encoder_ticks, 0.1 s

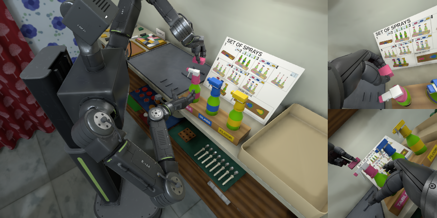R joints 44 24 -90 131 142 61 -14, 367 131 984, 20 98 0, 98 -20 0, 81, tips 13 -11 103, 18 89 104, 3 89 105, -10 90 102, -23 85 87. L joints -21 142 35 130 89 -73 135, 457 231 1088, 22 -13 -97, -53 -85 -1, 23, tips 12 -20 104, 20 -56 105, 5 -56 105, -9 -36 47, -18 -35 43. Torso joints 682. Base. Camera 285 -564 1569, -1 70 -71, 100 -2 -4
2552,2324,1025,3536,3666,2740,1892,81,13,-11,103,18,89,104,3,89,105,-10,90,102,-23,85,87,1809,3661,2441,3523,3057,1220,3579,23,12,-20,104,20,-56,105,5,-56,105,-9,-36,47,-18,-35,43,682,0,0,2048

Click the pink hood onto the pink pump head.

2553,2323,1025,3536,3669,2740,1891,81,13,-11,103,18,91,104,3,89,105,-10,90,102,-23,87,86,1788,3698,2498,3562,3079,1202,3651,8,15,-46,96,18,-42,101,5,-43,100,-9,-35,47,-18,-35,43,681,0,0,2048
